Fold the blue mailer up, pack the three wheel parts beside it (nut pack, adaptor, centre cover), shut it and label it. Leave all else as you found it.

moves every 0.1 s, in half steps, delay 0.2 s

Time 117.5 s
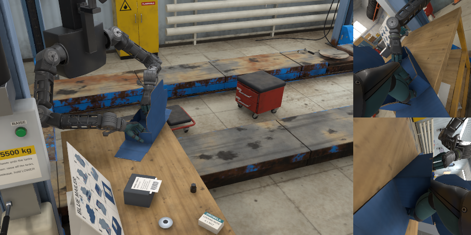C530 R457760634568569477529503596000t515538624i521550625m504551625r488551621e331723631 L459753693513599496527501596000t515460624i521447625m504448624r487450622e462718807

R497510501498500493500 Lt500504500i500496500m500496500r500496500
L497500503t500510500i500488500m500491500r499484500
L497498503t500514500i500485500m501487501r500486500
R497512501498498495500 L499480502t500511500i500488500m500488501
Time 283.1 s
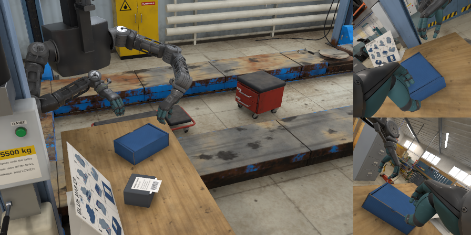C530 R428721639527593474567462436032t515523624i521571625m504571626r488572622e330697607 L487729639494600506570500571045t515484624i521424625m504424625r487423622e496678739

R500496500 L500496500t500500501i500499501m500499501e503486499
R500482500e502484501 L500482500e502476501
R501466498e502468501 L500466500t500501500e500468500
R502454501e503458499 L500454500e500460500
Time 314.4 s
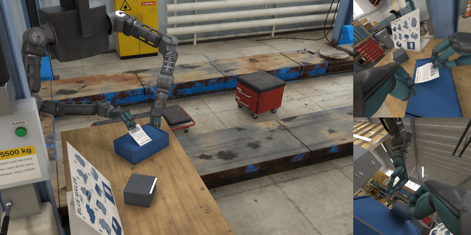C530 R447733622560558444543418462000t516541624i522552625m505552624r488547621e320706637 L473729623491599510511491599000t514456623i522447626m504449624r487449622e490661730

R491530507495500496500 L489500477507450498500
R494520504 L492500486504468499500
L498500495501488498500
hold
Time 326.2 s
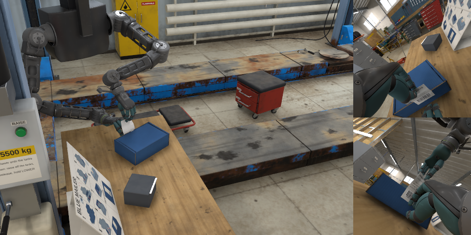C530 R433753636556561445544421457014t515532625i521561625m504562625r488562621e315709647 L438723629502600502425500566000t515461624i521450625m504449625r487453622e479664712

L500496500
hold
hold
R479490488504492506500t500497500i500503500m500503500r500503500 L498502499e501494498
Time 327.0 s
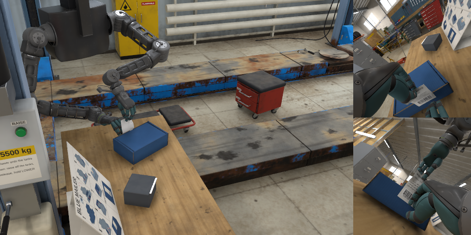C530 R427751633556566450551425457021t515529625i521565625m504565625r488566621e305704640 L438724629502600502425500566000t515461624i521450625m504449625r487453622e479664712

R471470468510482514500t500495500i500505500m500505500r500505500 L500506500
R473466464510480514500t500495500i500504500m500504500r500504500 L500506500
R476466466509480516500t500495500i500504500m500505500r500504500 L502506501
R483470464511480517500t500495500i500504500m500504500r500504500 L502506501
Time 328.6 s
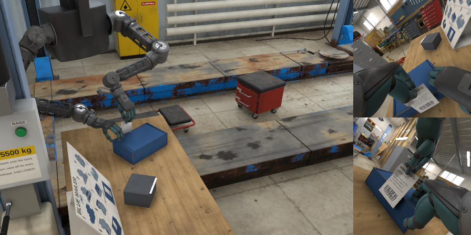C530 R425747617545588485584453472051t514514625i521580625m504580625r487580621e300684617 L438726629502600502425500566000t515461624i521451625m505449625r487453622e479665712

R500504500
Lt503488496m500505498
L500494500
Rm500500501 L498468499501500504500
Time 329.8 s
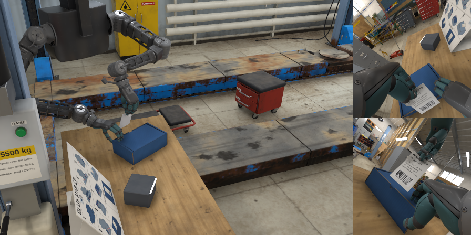C530 R425747617545588485583453472051t515514625i521580625m504580625r487580622e299684617 L443711623483597517427476564000t515461624i521451625m504450625r487453622e480658710

L529532472510500512500
L519522483506500507500
hold
hold
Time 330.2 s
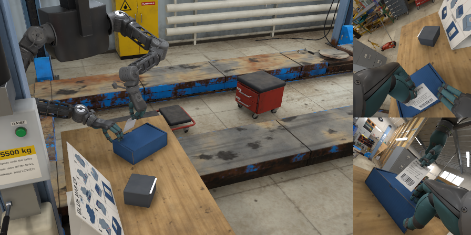C530 R425747617545588485584453472051t515514625i521580625m504580625r487580622e299684617 L450716617472592527431461561000t515461624i521451625m504450625r487453622e477659706

hold
L501514503
L501526503500502500500
L504528501501504503500
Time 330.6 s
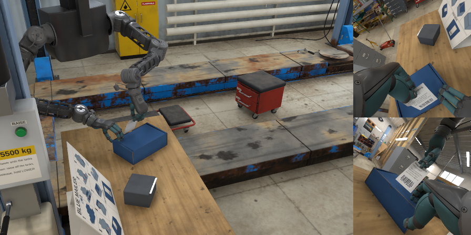C530 R425747617545588485584453472051t515514625i521580625m504580625r487580622e299684617 L450716617472592527431461561000t515461624i521451625m504450625r487453622e476660706

L508524495503502503500e494500493
L513520488505500504500
L517518483504500506500
L519522483506500507500
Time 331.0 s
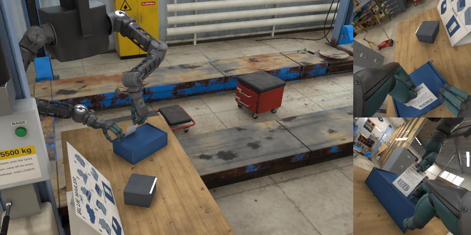C530 R425747617545588485584453472051t515514625i521580625m504580625r487580622e299684617 L451722616471591529433459561000t515461624i521451625m504450625r487453622e475661705

L516522485506500507500
L514522486506500507500
L514524490506500507500
L512524491504500506500
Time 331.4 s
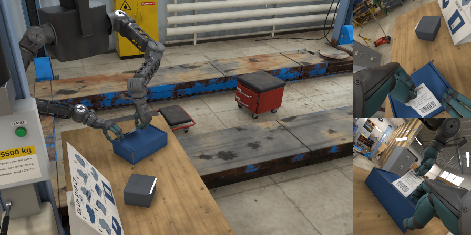C530 R425747617545588485584453472051t515514625i521580625m504580625r487580622e299684617 L455727613466588533435452559000t515461624i521451625m504450625r487453622e470662701

L512526491505500504500
L507528492505500504500
L507526494503500503500
L505516498
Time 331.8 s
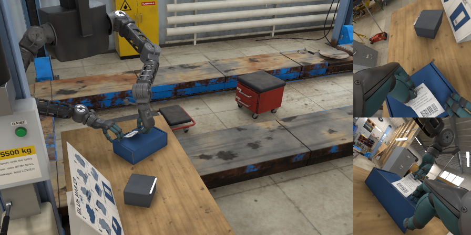C530 R425747617545588485584453472051t515514625i521580625m504580625r487580622e299684617 L457732611462585537437447557000t515461624i521451625m504450625r487453622e465663697

L503506499500500500500
hold
hold
R497488503e502486488 L503498499
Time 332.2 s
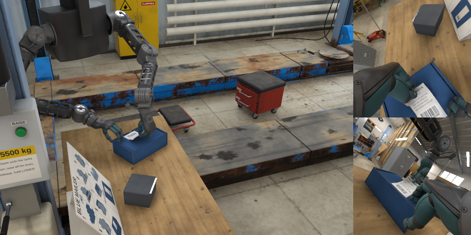C530 R425747617545588485584453472051t515514625i521580625m504580625r487580622e299684617 L458735610461584538438446556000t515461624i521451625m504450625r487453622e463664696

R500474506 L505498498500502500500
R515468516 L504498495
R532476529 L504500495t501488496i500507497m500505497
R540486536 L505500498
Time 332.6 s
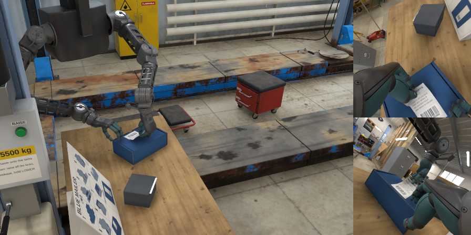C530 R425743618545588485584453472051t515514625i521580625m504580626r487580622e300682615 L458735610461584539438446557000t515461624i521451625m504450625r487453622e462663695

R538498535m500500499 L505500498500502500500
R535506532
R531510531
R518508520
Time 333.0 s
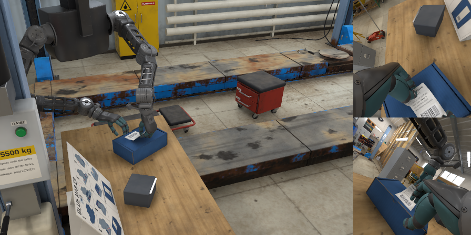C530 R434741625544588485584453472051t515514625i521580625m504580625r487580622e308686616 L459735609462584539439445557000t515461624i522450625m504450625r487453622e461663694

R506504507e510500497
hold
hold
hold
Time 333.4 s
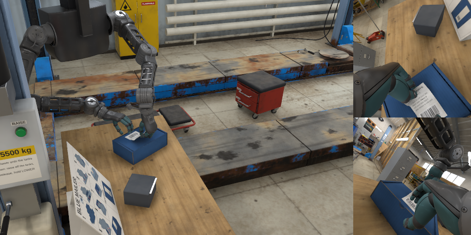C530 R437743629544588485584453472051t515514625i521580625m504580625r487580621e311687616 L459735609462584539439446557000t515461624i522450625m504450625r487453622e462663694

hold
R500508500
R500518500
R500522500
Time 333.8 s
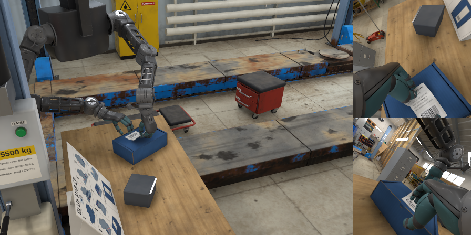C530 R437743629544588485584453472051t515514625i521580625m504580625r487580622e311688617 L459735609462584539439446557000t515461624i522450625m504450625r487453622e462663694

R500520500
R500512500
hold
Rm500500501
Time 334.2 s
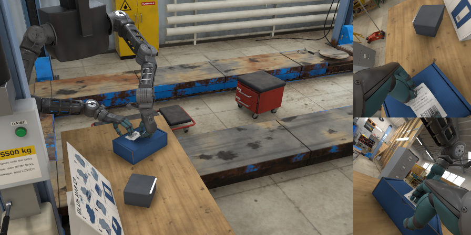C530 R437747629545588485584453472051t515514625i521580625m504580625r487580622e311689618 L459735609462584539439446557000t515461624i522450625m504450625r487453622e462663694

hold
Rm500499501
hold
Lt501491497i499506498m500503498
Lt500497499i500502499m500501499
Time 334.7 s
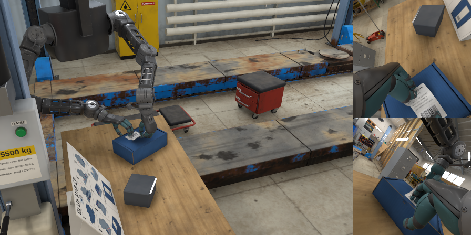C530 R437747629545588485584453472051t515514625i521580625m504580625r487580622e311690618 L459735609462584539439446557000t515461624i522450625m504450625r487453622e462663694

Lt500501500i500499500m500499500r500499500
Lt500503500i500497500m500497500r500496500
hold
hold
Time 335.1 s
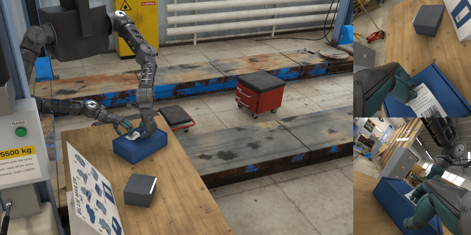C530 R437747629545588485584453472051t515514625i521580625m504580625r487580622e311690618 L459735609462584539439446557000t515462624i522449625m504449625r487453622e462663694

Lt500503500i500492500m500494500r500494500
Lt500501500i500490500r500490500
Lt500501501r500493500
Li499493500m500498500r500494500
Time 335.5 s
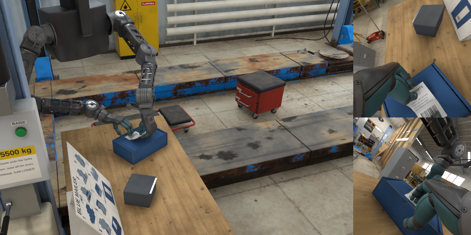C530 R437747629545588485584453472051t515514625i521580625m504580625r487580622e311690618 L459735609462584539439445557005t515465624i522445625m504444625r487447622e462663694

Lt500503500i499492500m500496500r500495500
Lt500503500i499497500
R500504500m500498500 Li500501500m501496500
Rm500497500 Lm501497500
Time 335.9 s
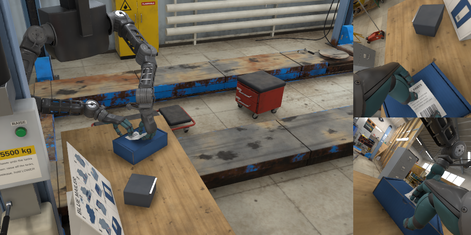C530 R437747629545588485584453472052t515514625i521580625m504581626r487580621e311690618 L459735609462584539439445557014t515466624i521435625m504439625r487439622e462663694

Lt500503500i501500500m501495500r500497500
Lt500503500
Rm501496500 Lm500497500
Li500498501m499501500
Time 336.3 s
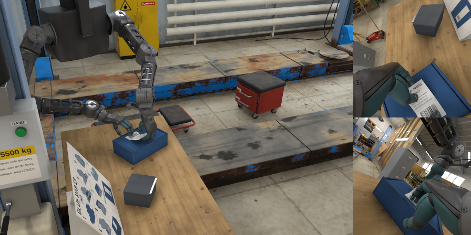C530 R437747629545588485583453472052t515514625i521580625m504581625r487580622e311690618 L459735609462584539439445557019t515469624i521437625m505435625r487436622e462663694

Lt500503500i500497500m499499500r500497500
hold
hold
hold
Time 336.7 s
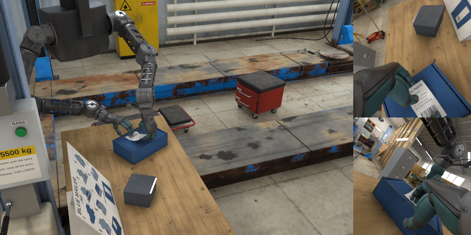C530 R437747628545588485583453472051t515514625i521580625m504580626r487580622e311690618 L459735609462584539439446557023t515472624i521434625m504433625r487433622e462663694

Rm500496500
hold
hold
L507500494499500497500
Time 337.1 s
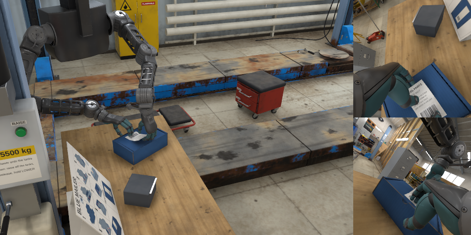C530 R437747628545588485583453472051t515514625i521580625m504580626r487580622e311690618 L459735609462584539439446557026t515474624i521433625m504432625r487432622e462663694

L514498486497500497500
Rm500496499 L516492485494500493500
L516488487493500491500
L512478490488500487500
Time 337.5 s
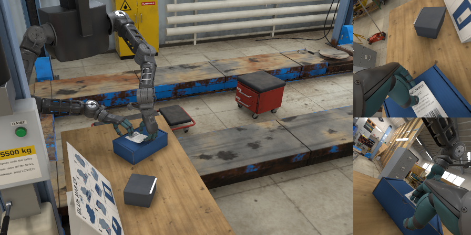C530 R437747628545588485583453472051t515514625i521580625m504580626r487580622e311690618 L462734606464586537437449559026t515474624i521433625m504432625r487432622e460662693

L508470490483500483500
L506478496487500489500
hold
L497500501500500500500
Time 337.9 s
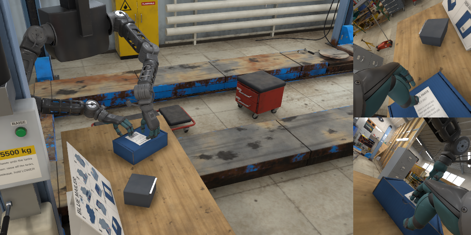C530 R437747628545588485583453472051t515514625i521580625m504580625r487580622e311690618 L464730604473592528433461563026t515474624i521433625m504432625r487432622e466661697

Rm500496500 L497500501
Lt500497500i500503500m500503500r500503500
L493502512t501495499i499501500m500502499
L489504524t500495500i500503500m500505500r500505500e524502522
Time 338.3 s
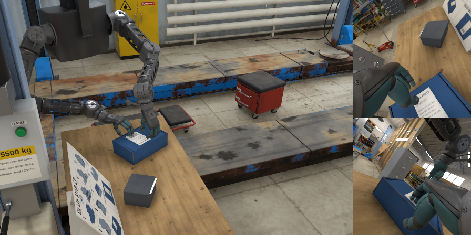C530 R437747628545588485583453472051t515514625i521580625m504580625r487580622e311690618 L464729604473592528433461563026t515473624i521433625m504432625r487432622e466661697

L487508529t500499500i500499500m500501500e527502525
L483508528498500499500t500497499i500502500m500501500r500504500
L481512527t500497500i500504500m500504500r500504500
L483516528i500509500m500505500r500506500
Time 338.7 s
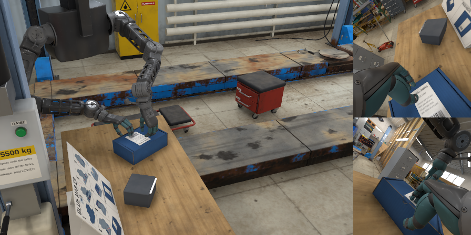C530 R437747628545588485583453472051t515514625i521580625m504580625r487580622e311690618 L461731610473592527433462564019t515469624i521435625m504436625r487437622e472662702

Rm500496499 L482518525499500502500i500504500
L480518527t500497500i500504500m500505500r500506500
L480518527t500496500i500504500m500505500r500506500
L480520527500500500500m500505500r500506500
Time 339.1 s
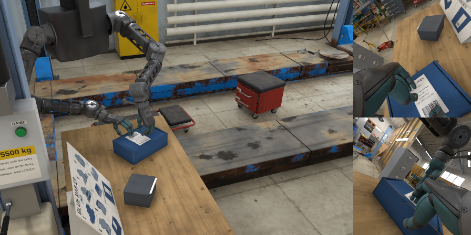C530 R437747628545588485583453472051t515514625i521580625m504580625r487580622e311690618 L458734615473593527433462564010t515466624i521441625m504441625r487443622e475665707

L478524524t500496500i500505500m500505500
L480528520t500496500i500505500m500505500
L486526510t500496500i500505500
L495522502t500496500
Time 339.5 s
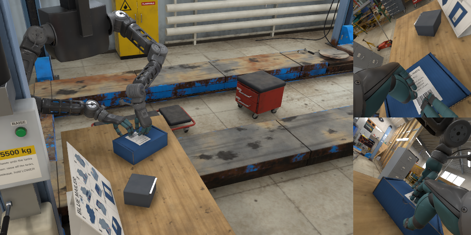C530 R437747628545588485584453472051t515514625i521580625m504580625r487580621e311690618 L453739620473593526433462564000t515461624i521446626m504447626r487449622e476668710

Rm500496500 L507512492t500498499
L516508485t500495498i500501499m500502499
L522504480t501493498
L524502481
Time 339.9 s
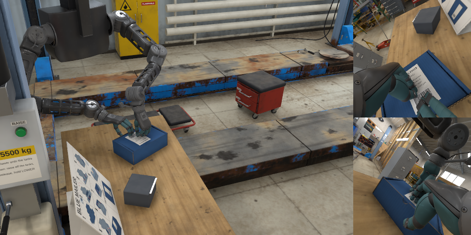C530 R437747629545588485584453472051t515514625i521580625m504580625r487580622e311690618 L454742619473593526433462564000t514462625i521453624m504452624r487449622e474669709

L524502481i500500501e491490484
L523502479
L525502479t501495498i500499500
L521502482
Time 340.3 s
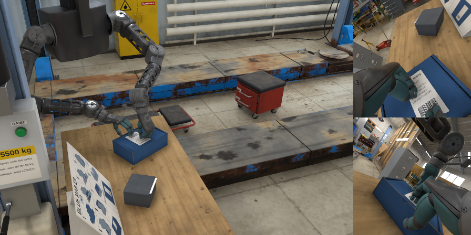C530 R437747628545588485584453472051t515514625i521580625m504580625r487580622e311690618 L459741614473592527433462564000t514461625i521453625m504451624r487449622e472667706

Rm501497500 L514502490i500498500
hold
L500502500
hold
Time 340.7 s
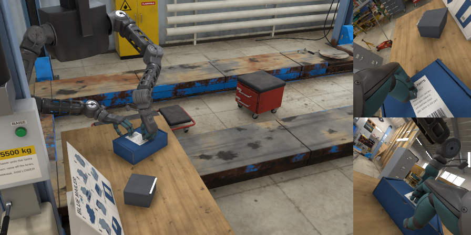C530 R437747628545588485583453472051t515514625i521580625m504580625r487580622e311690618 L462741612473593527433462564000t514462625i521454624m504452624r487449622e471667704

L500500500t501494498i501497500
L496486501i501496500
Rm500497500 L485472499
L462472493
L442484489
L440496495
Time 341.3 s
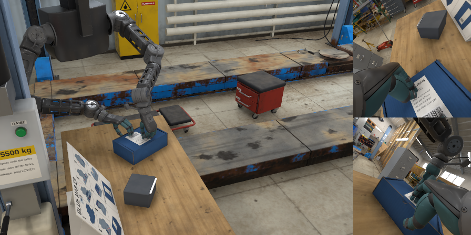C530 R437747628545588485583453472051t515514625i521580625m504580625r487580622e311690618 L460738612473593526433462564000t514461624i521453625m504451624r487449622e471666703

L456506505
L472518511
Rm500497499 L484526513
L492526510e501506504
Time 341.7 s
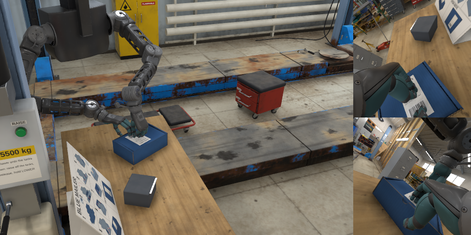C530 R437747628545588485583453472051t515514625i521580625m504580625r487580622e311690618 L449737611473593526433462564000t514461624i521452625m504451624r487449622e468667702

L499520502
L510510489i501497500
L520504482t501495498
Rm500496500 L527502480t501495498i501495501
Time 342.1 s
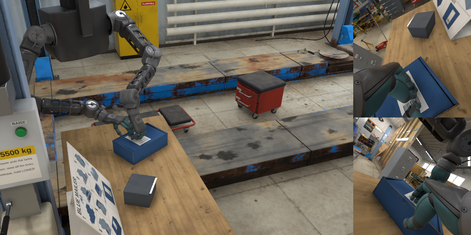C530 R437747628545588485584453472051t515514625i521580625m504580625r487580621e311690618 L448742612473593526433462564000t513462624i521454624m504452624r487449622e468668702

L527502478i501495501
L525502477i501495501
R498502499 L525502479
R496490494 L516502487i501494501
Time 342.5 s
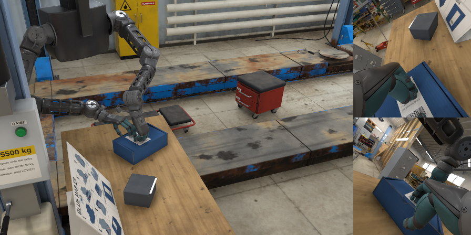C530 R437747628545588485584453472051t515514625i521580625m504580625r487580622e311690618 L453742607473592527433462564000t513463624i521455624m504452624r487449622e464667698

R492480486 Lt501495499i501494501
R487484476m500501500 L502504501i501494501
R483498470m500503500 Li501494501
R489512479 Li501494501
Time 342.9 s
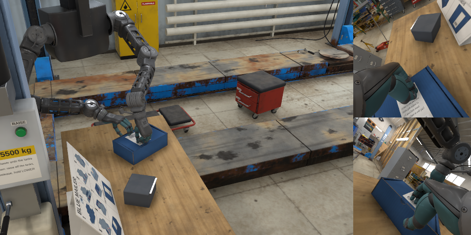C530 R436744626545588485584453472049t515514625i521580625m504576625r487580622e309687616 L455742605473592527433462564000t513463624i521455624m504452624r487449622e463667697

R496522494 Li501494501
R493516508 Li501494501
R486504514 Lt501496498i501494501
R493488512
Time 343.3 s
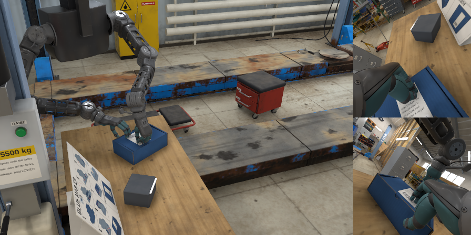C530 R434747623545588485584453472051t515514625i521580625m504580625r487580622e307688617 L455742605473593526433462564000t513463624i521455624m504452624r487449622e463667697

R509476510e510490489 Li502494501
R529480515e529498491 Li502494501
R540494525e542512502 Lt500496499i501493501
R534504523 Li501493501
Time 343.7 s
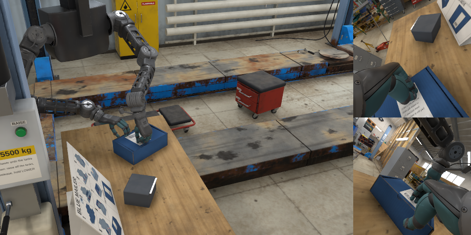C530 R434744625545588485584453472051t515514625i521580625m504580625r487580622e309687616 L455742605473593526433462564000t513463623i521455624m504452624r487449622e463667697

R521508512 Li501493501
R509516505 Li501494501
R501520504 Lt501496499i501494501
R491514507 Li501494501
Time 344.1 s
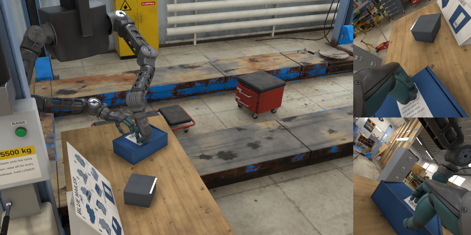C530 R440745629544588485584453472051t515514625i521580625m504580625r487580622e315690618 L455741605473593526433462564000t513463624i521455624m504452624r487449622e463667697

R485506512 Li501494501
R488504510 Li501494501
Li501494501
Rm500497500 Li501494501
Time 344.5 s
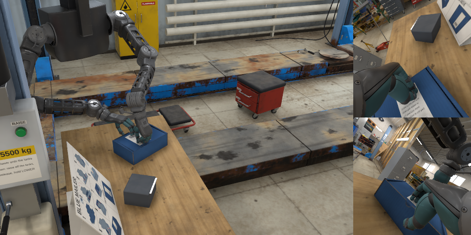C530 R439747631545588485584453472052t515514625i521580625m504582625r487580622e313691619 L455742605473593526433462564000t513463624i521455624m504452624r487449622e463667697

R499502502 Li501494501
R499498502m500496500 L501500503i501494501
R497486503 L501484503i501494501
R494468504501500503500t500494500i500506500m500503500r500506500 L501464503499500497500i502492502m500499501
R487450506503500510500t500490500i500510500m500510500r500510500 L509442512494500493500t500503500i502488502m500493501r500494500
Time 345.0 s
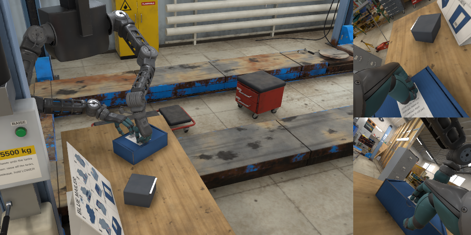C530 R438746632544588485584453472051t515514625i521580625m504579625r487580621e312691619 L455740605473593527433462564000t513462623i522453625m504451624r487449622e463666697

R474440507506500517500t500495500i500505500m500506500r500505500e496452458 L518430526489500490500i501490501e564472540
R461436509507500522500t501487500i500513500m500514500r500513500e491442454 L528426540488500487500t501518501i501477501m500479501r500481501
R451434506508500524500t501482499i500518499m500519500r500518500 L533428548488500487500t501528501i501469499m500471500r500472500
R449434499508500524500t501483498m500519500 L538436552491500490500t501536501i500465500m500468501r500465500
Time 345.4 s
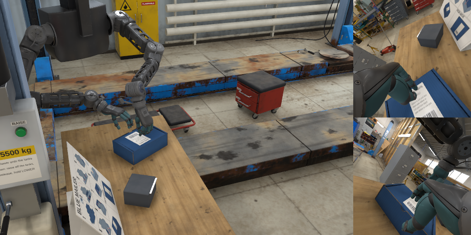C530 R433734633535593488588463470068t515505625i521589625m504588625r487589622e311681611 L459726610480596520430472566009t513467624i523442627m504442625r487441622e475661705

R454434492506500524500t500490498r500510499 L542444554494500493500t501534499i498465498m500466500r501467500
R456434486507498522500 L547450558495500496500t501523498
R457438484508498520500r500501500 L550456561496500494500t501514498m500483499r500487499
R472462490504500512500 L555462565496500494500i500495499r500492499e541476575
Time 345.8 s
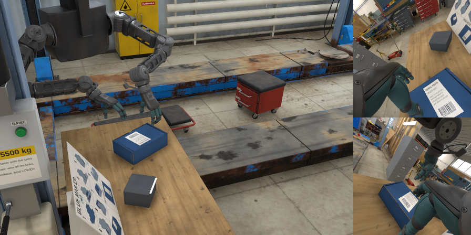C530 R421719632518598494593480469096t515488623i521606624m504606625r487607621e306669605 L469713622486598513429481568092t514507624i522398626m504402626r488401623e487656720

L554468562495500496500i500498499e535476573
L536482541499500497500r500497499
R500500500 L512496513
L499500497
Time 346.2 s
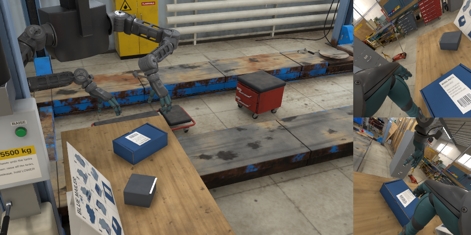C530 R418715631513599496594486469096t515488623i521606624m504607625r487607622e304665604 L479707634490599510428486568096t515513623i521397625m504394626r488393622e494652734

hold
hold
hold
hold
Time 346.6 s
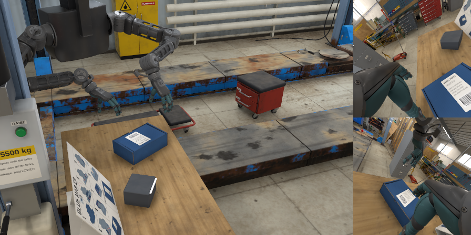C530 R418715631513599495594486468096t515488623i521606624m504607625r487607622e304665604 L479707634490599510428486568096t515513623i521398625m504394626r488393621e494652734

hold
hold
hold
hold
